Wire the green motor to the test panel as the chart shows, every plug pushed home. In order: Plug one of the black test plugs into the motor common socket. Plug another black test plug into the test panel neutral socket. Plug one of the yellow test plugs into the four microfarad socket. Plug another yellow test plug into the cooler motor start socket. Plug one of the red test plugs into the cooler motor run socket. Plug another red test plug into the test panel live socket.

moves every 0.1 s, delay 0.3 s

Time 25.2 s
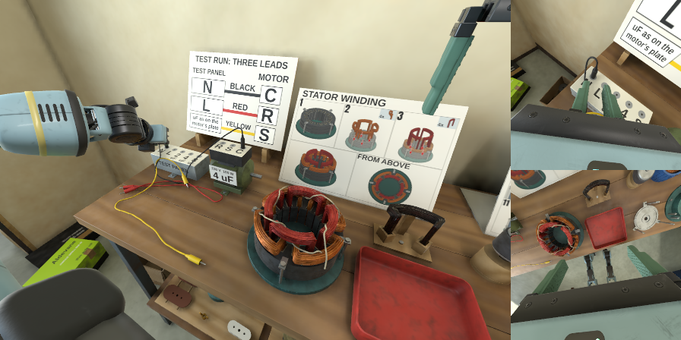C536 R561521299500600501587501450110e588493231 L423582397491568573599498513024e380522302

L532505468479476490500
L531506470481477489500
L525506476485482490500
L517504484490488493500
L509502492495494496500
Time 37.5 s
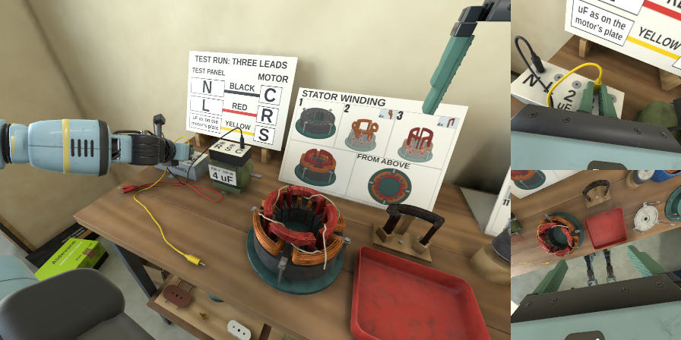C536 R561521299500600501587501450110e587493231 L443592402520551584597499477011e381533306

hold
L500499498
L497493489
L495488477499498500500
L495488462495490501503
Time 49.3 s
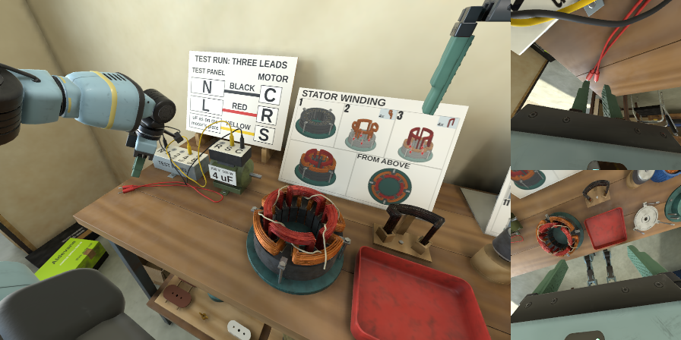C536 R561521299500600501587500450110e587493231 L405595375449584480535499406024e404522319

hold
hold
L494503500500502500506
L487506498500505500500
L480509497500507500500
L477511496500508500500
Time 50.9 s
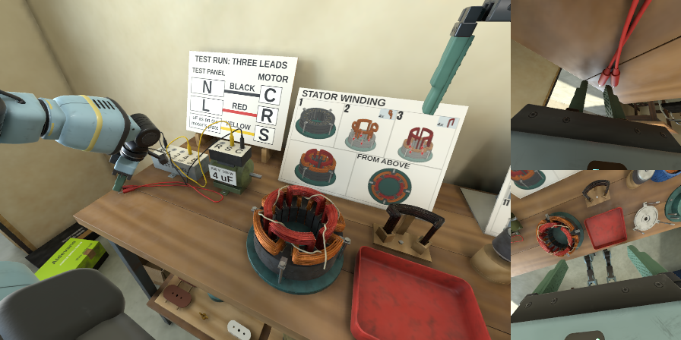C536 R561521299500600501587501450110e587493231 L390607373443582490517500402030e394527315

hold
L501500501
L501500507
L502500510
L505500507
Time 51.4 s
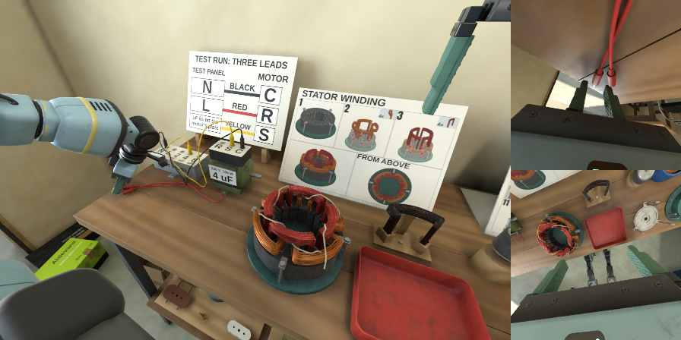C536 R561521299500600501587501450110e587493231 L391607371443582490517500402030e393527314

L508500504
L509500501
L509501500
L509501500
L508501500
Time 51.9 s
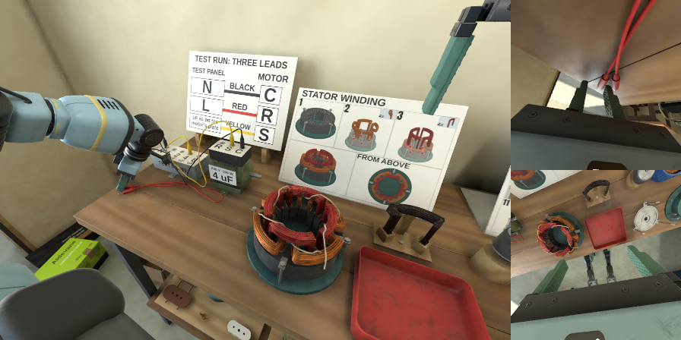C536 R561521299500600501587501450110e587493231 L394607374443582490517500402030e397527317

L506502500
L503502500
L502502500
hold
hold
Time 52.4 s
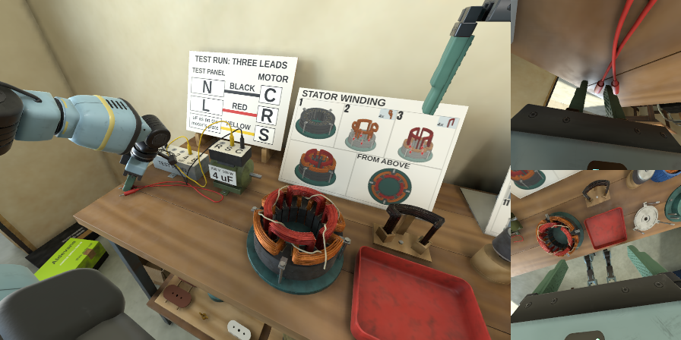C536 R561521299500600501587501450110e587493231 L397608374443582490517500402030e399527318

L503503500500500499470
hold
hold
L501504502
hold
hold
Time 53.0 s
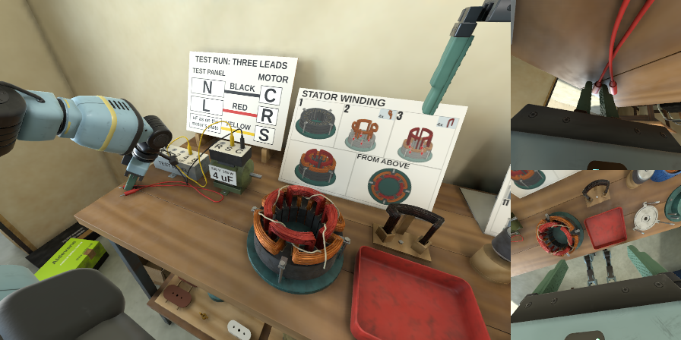C536 R561521299500600501587501450110e587493231 L398608374443581490517500401011e399527318

hold
hold
L500490502501500498500
L503476500501498497500
L517464492502491492500
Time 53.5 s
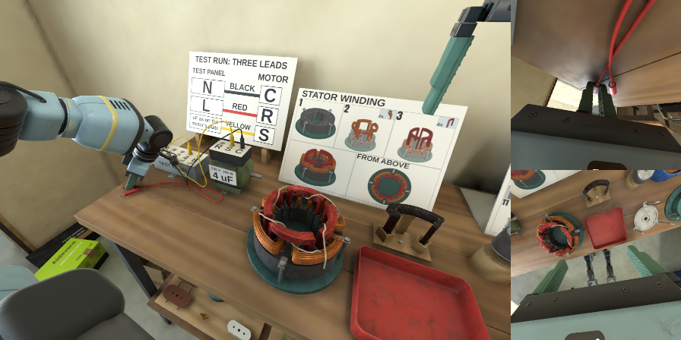C536 R561521299500600501587501450110e587493231 L398608374443581490517500402011e400527319

L535460483504485487500
L547461480506480482500
L552466480507477479500
L556468487510478477500
L557469495514480475500
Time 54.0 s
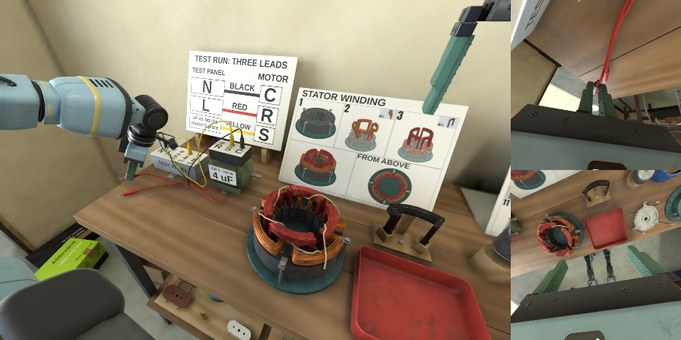C536 R561521299500600501587501450110e587493231 L409592370457590487532502405011e393520312

L556470504517482474500
L554472512520485474500
L552473521522488474500
L550473526524490474500
L548473529526492475500
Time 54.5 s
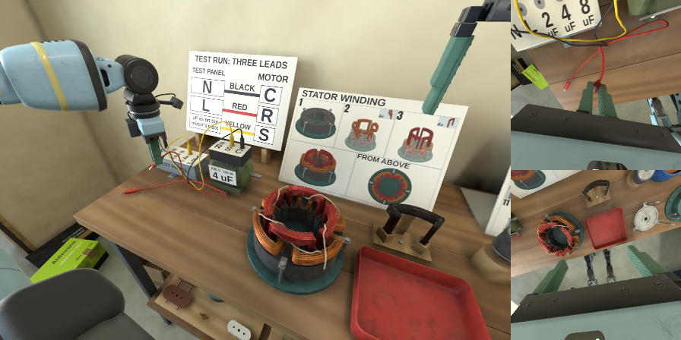C536 R561521299500600501587501450110e587493231 L438575367503600504565501424011e385519306

L546473530527493476500e494510499
L543477530527493477500
L540483528525493478500
L529500518518496485500
L514518507508499493500
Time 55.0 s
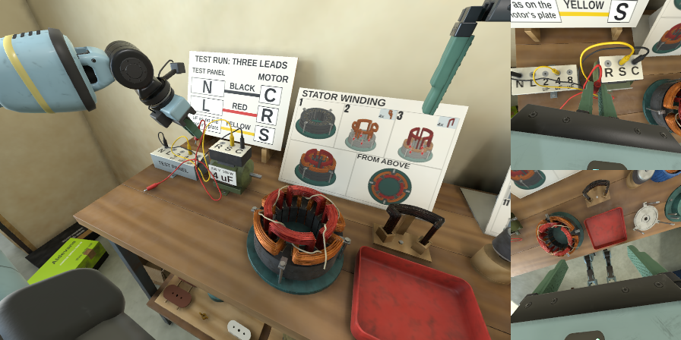C536 R561521299500600501587501450110e587493231 L464561381540577549577500436011e383522305

L504519502503500497500
hold
L500502500
hold
hold
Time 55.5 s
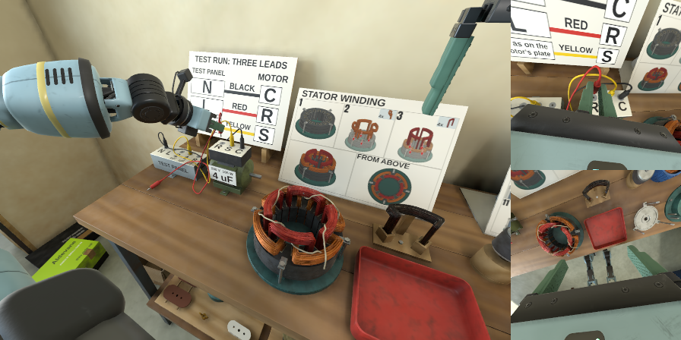C536 R561521299500600501587501450110e587493231 L474564387550557566580499440011e384525307

hold
hold
hold
hold
L501502499
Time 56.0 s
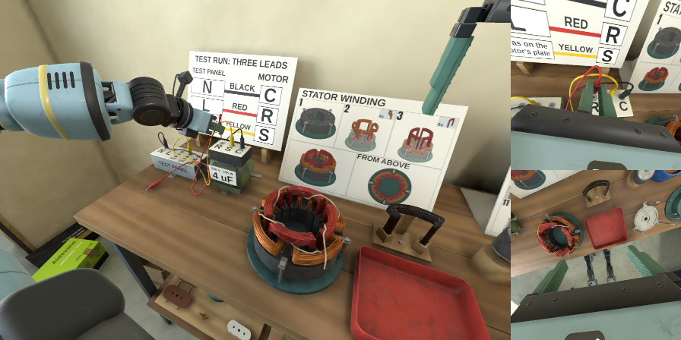C536 R561521299500600501587501450110e587493231 L474564387550557566580499440011e384525307

L502504498
L502506498
L501506499
L501506499
L500505500
L500505500
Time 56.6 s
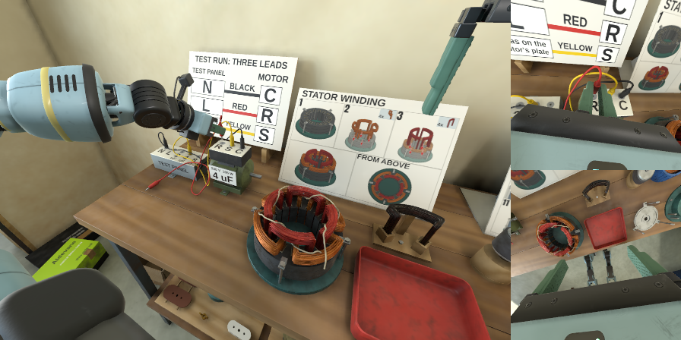C536 R561521299500600501587501450110e587493231 L474566387550557566580499440011e384525307

L500506500
L500506500
L500508500
L500510501
L500511501
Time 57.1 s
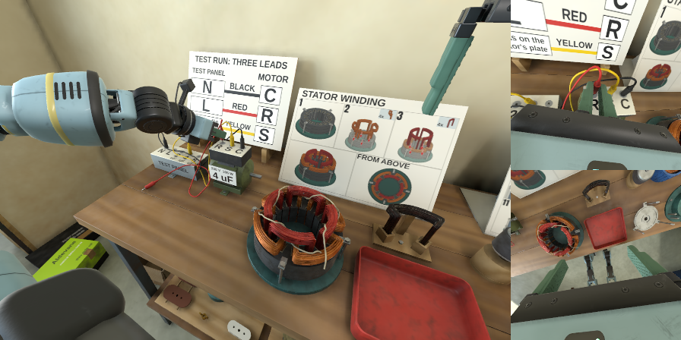C536 R561521299500600501587501450110e588493231 L474569386550556566580499440011e384526307

L500509501
L500510501
L500512501
L500514501
L500512501
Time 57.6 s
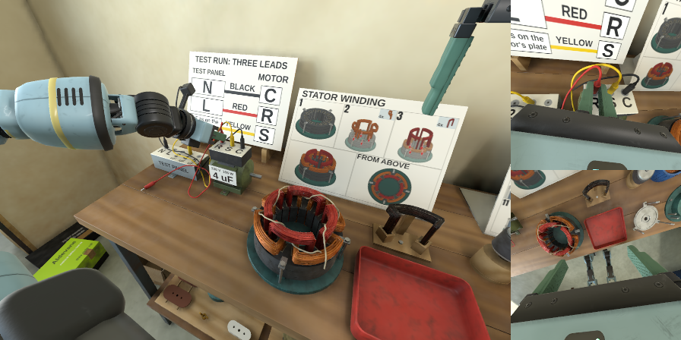C536 R561521299500600501587501450110e588493231 L474571387550556566580499440011e384527308

L500506501
L500503501
L500501501
L501498501
hold
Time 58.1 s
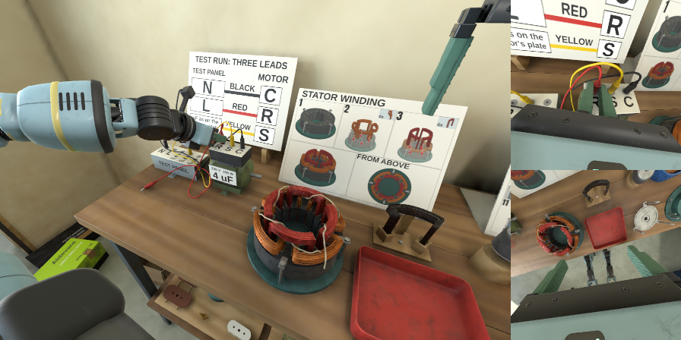C536 R561521299500600501587501450110e588493231 L474572386550556566580499440011e384527308

hold
hold
hold
L500498501500500500513
hold
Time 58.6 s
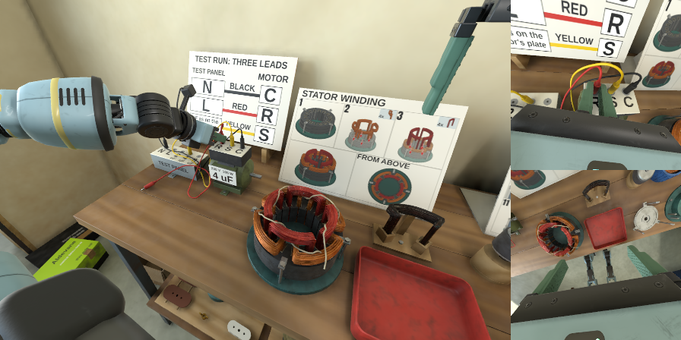C536 R561521299500600501587501450110e587493231 L474572386550557565580499440011e384526308

hold
L500501499
hold
L496495494
L489489486501500501500
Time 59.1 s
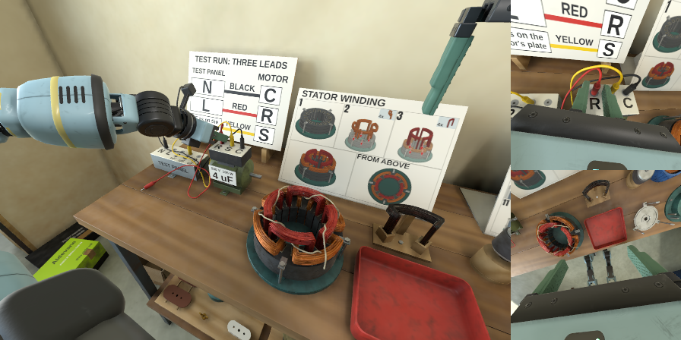C536 R561521299500600501587501450110e587493231 L474571386549557565580499440024e384526308

L475490477496502505500
L463496470488504510500
L458508469481506515500
L458520472477508519500
L457525480475509522500
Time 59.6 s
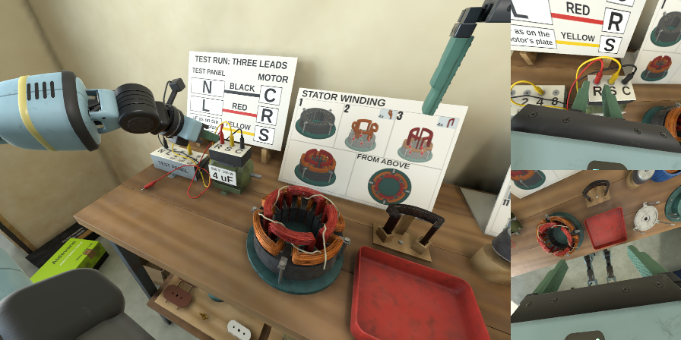C536 R561521299500600501587501450110e588493231 L464567378547565560579501438024e375531301

L456525488475509523500
L456525496476509524500
L455524504477508525500
L454522512479508526500
L455521519480508526500
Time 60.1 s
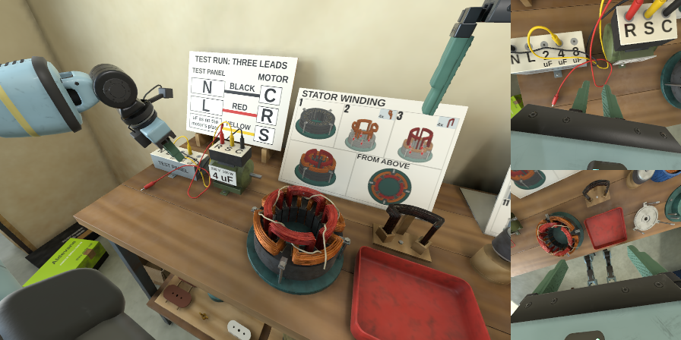C536 R561521299500600501587501450110e588493231 L441579369521596519568500426024e378526301

L462517519483507522500
L471512515487506517500
L482507508493503511500
L493503503498501505500
hold
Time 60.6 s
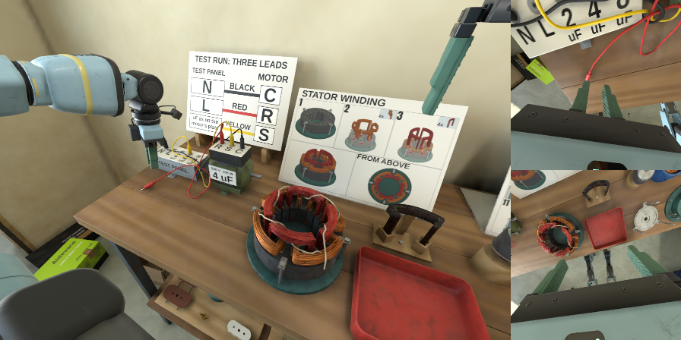C536 R561521299500600501587501450110e587493231 L420589376480597486557499418024e399519315

hold
hold
hold
L498506498500501499500
L496512497501503499500
L494518496501504498500
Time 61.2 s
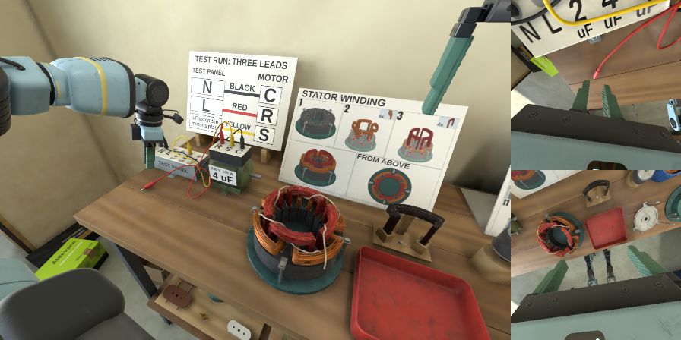C536 R561521299500600501587501450110e587493231 L418590377476596484556500417024e402519317

L494520495501505498500
L494523495501505498500
L495523496501504499500
L497519497
L499514499
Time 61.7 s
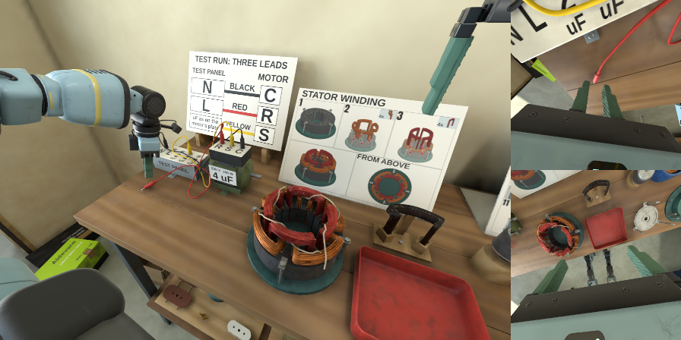C536 R561521299500600501587501450110e587493231 L415599375478597487550500413024e396523315

L500510500500500499500
L500506500
L500503500
hold
hold
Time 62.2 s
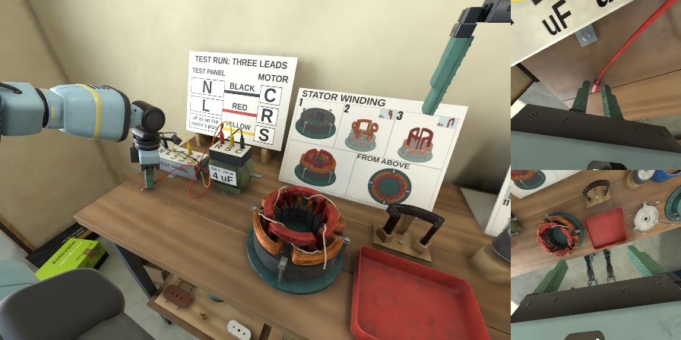C536 R561521299500600501587501450110e587493231 L414606374479597488548499412024e395525315

L500500500500500500476
hold
hold
hold
hold
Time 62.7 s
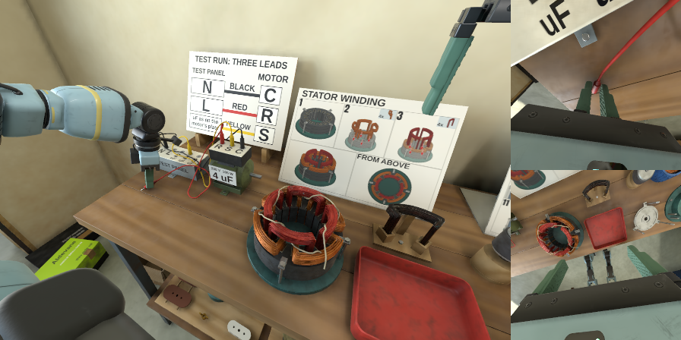C536 R561521299500600501587501450110e587493231 L414606374479597488548499412011e396525315

hold
L500487500
L500471501501500500500
L502454503503498497500
L504446507505495493500
L508453517510490485500
L512466527515486478500
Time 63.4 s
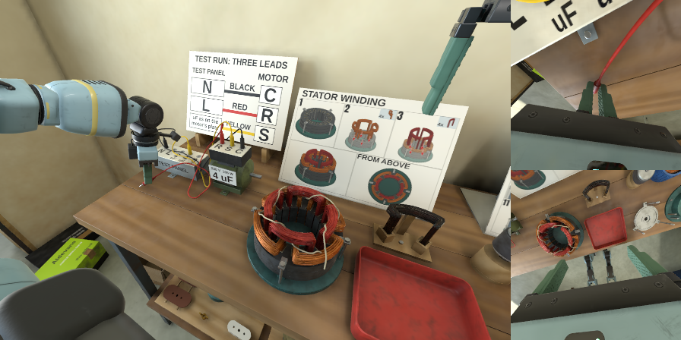C536 R561521299500600501587501450110e587493231 L415598374479597489548500412011e393522313

L513477532518484475500
L512481534521484475500
L511483534523483477500
L511482534524483479500
L510483534526483481500
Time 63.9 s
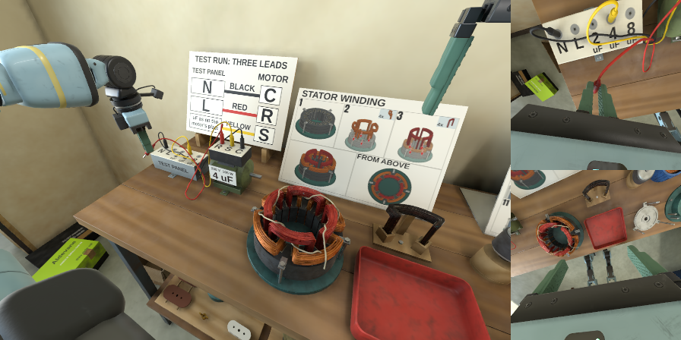C536 R561521299500600501587501450110e588493231 L420578387514598513567500426011e384523307

L509486534527484482500
L507503530524486485500
L506521524520488488500
L504532513513493493500
L502531504
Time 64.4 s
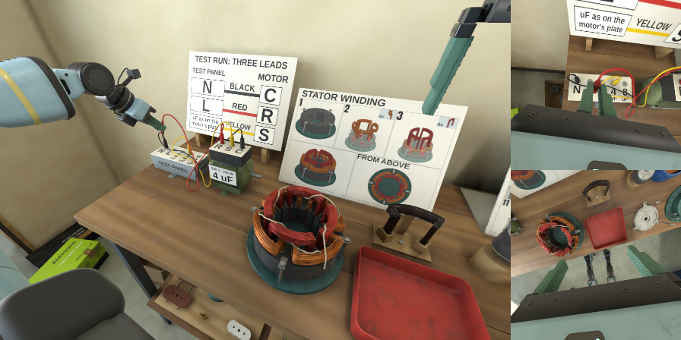C536 R561521299500600501587501450110e587493231 L425570405534572561587501450011e375533301

L501520500
hold
hold
hold
hold
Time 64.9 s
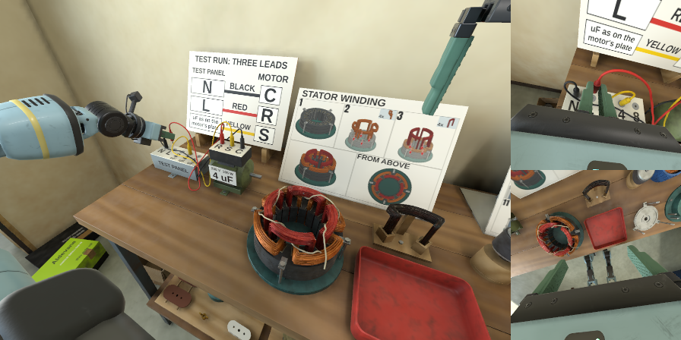C536 R561521299500600501587501450110e587493231 L426582410534559574591500458011e375537301

L500501500
L500503499
L500505499
L500506499
L500506499
L499506499
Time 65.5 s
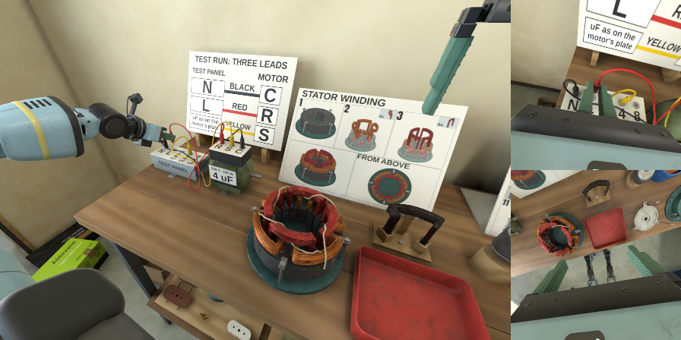C536 R561521299500600501587501450110e587493231 L426583409534559573591500458011e375537301

L499506499
L500506499
L500506500
L500505500
L500505500
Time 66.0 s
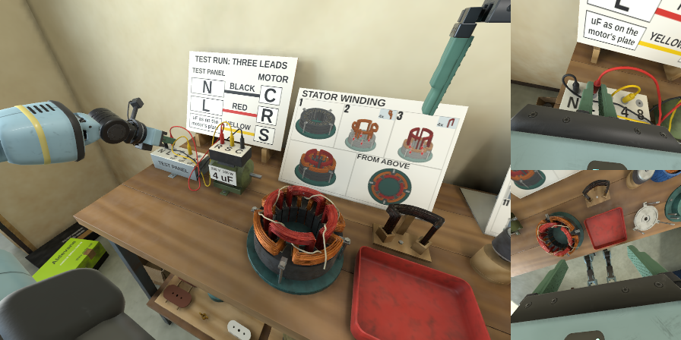C536 R561521299500600501587501450110e587493231 L426587409534559573591500458011e375537301

L500506500
L500507500
L500508500
L500510500
L500510500
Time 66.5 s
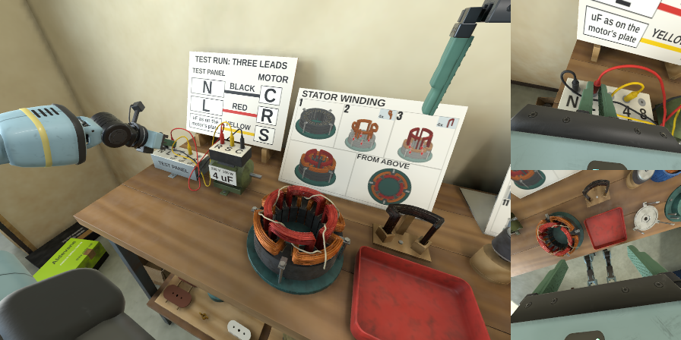C536 R561521299500600501587501450110e587493231 L426589409534558574591500458011e375538302

L499512500
L499514500
L499515500
L499513500
L500510500
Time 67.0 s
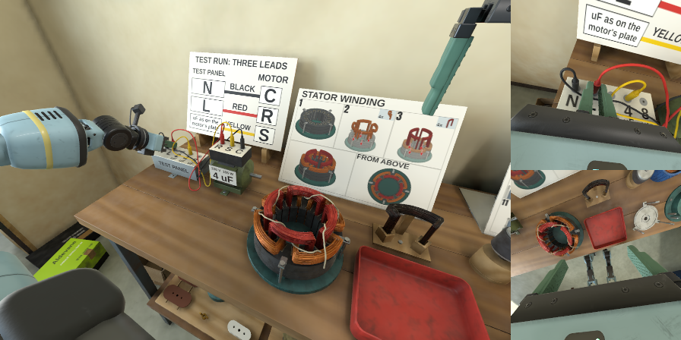C536 R561521299500600501587501450110e587493232 L426590410535557575591501458011e375538302

L500507500
L500504500
L500502500
hold
hold
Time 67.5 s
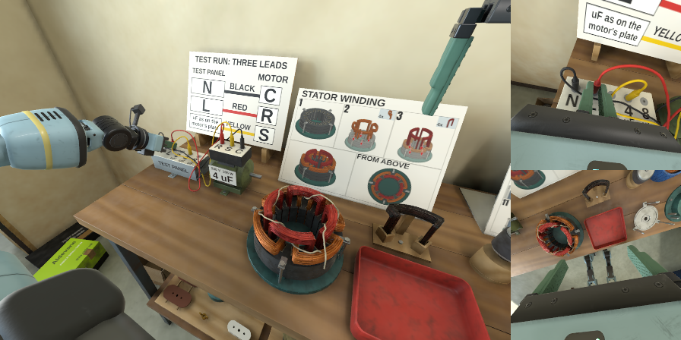C536 R561521299500600501587501450110e587493231 L426590409534558574591500458011e375538302

hold
L500504500
L500507500
L500509500
L500511500498500501500
L500513501496500502500
L500514501495500502500
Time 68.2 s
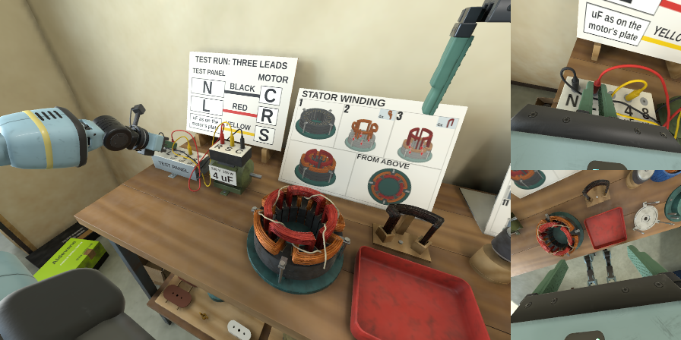C536 R561521299500600501587501450110e587493231 L426590410534557575591501458011e375538302

hold
hold
L500509500
L500507500
L500504501497500501500
hold
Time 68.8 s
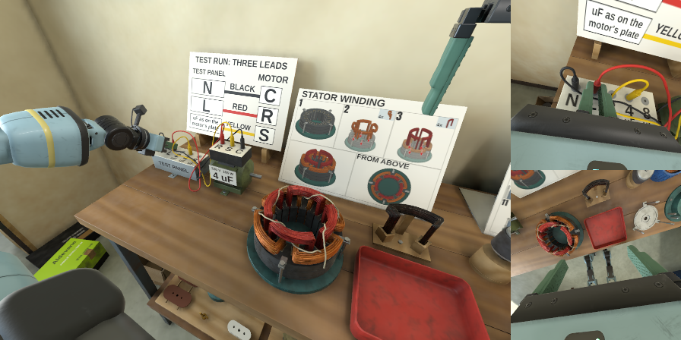C536 R561521299500600501587501450110e588493232 L426591410534559573591501458011e376537303

hold
L501501501
L500499501
hold
hold
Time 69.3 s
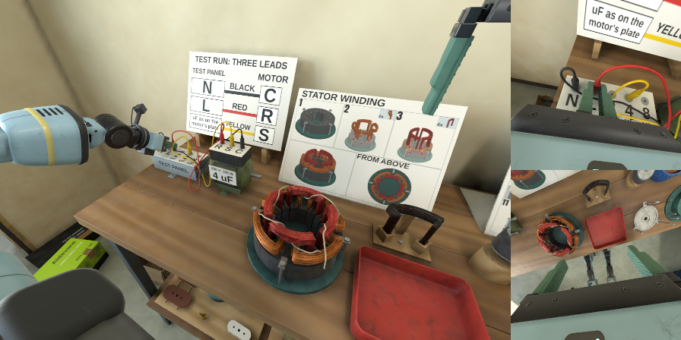C536 R561521299500600501587501450110e587493231 L426591409533560572591500458011e376536303

hold
L501499500500500500513
hold
L500500500
hold
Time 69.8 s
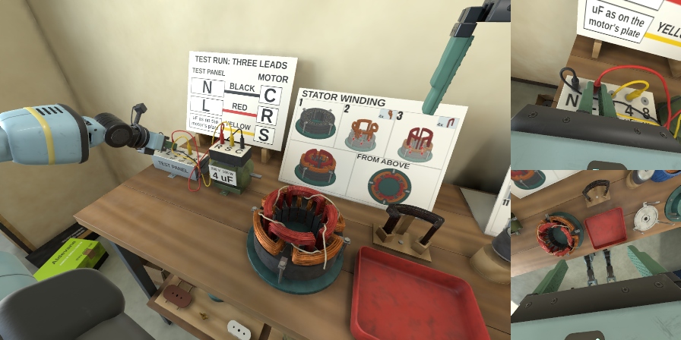C536 R561521299500600501587501450110e587493231 L426591409533561572591500458013e376536303

L497496495
L493488486
L489475477499500500500
L487460472
L488449472499500501500
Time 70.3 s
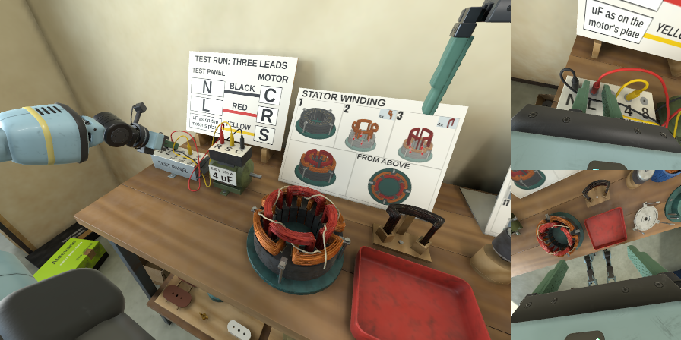C536 R561521299500600501587501450110e587493231 L426589408533561572591500458024e373539299

L489444476498500501500
L489444476496500502500e497501496
L488448472494500503500
L487463469492500504500
L486485469491500504500
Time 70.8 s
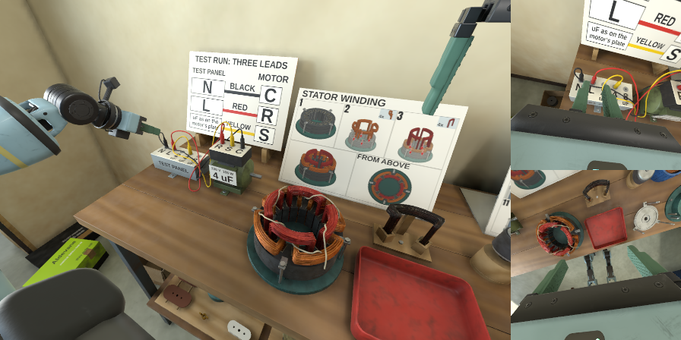C536 R561521299500600501587501450110e588493231 L419564394533563570591500458024e366552291

L489501478493500503500
L495503490
hold
hold
hold
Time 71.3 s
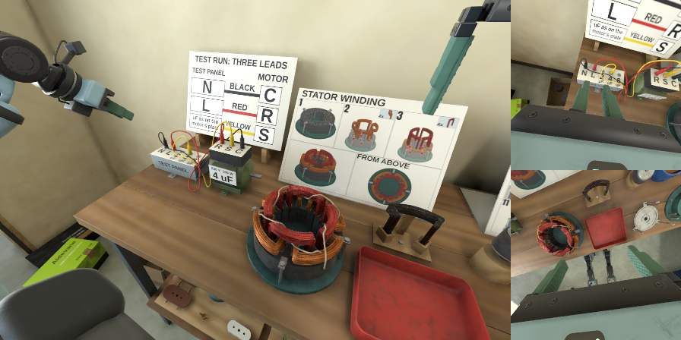C536 R561521299500600501587501450110e587493231 L413553380529573562591500458024e366554289

hold
hold
hold
hold
hold
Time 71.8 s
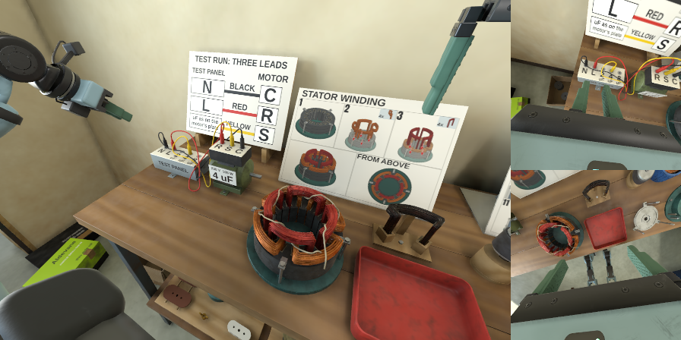C536 R561521299500600501587501450110e587493231 L413553380529573562591500458024e366554289

hold
hold
hold
hold
hold
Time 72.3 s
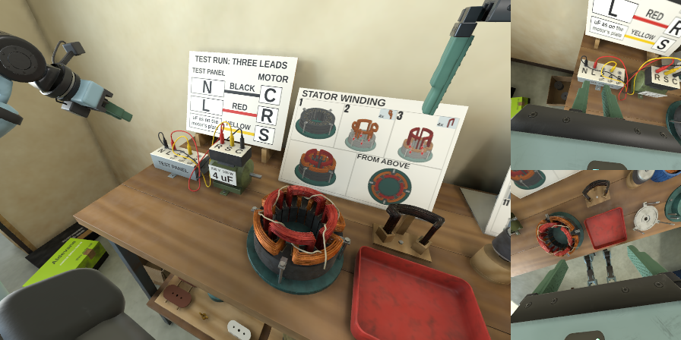C536 R561521299500600501587501450110e587493231 L413553380529573562591500458024e366554289

done
